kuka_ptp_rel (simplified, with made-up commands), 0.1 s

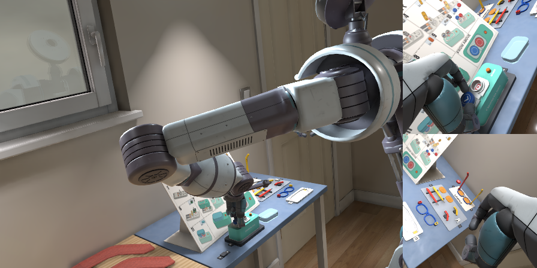R joints 8 44 26 120 66 -87 -19, 505 -473 225, 0 0 -100, 88 48 0, 2, tips 24 42 133, 27 75 135, 9 54 93. L joints 96 55 -124 130 16 -48 75, 484 132 66, 2 3 -100, -84 54 0, 11, tips 25 -36 133, 26 -82 134, 9 -53 88. Torso joints 533. Base. Camera -361 1078 740, 69 -68 -24, -72 -68 -14

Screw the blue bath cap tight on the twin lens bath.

R: GRIP(2.6)
L: GRIP(12.7)
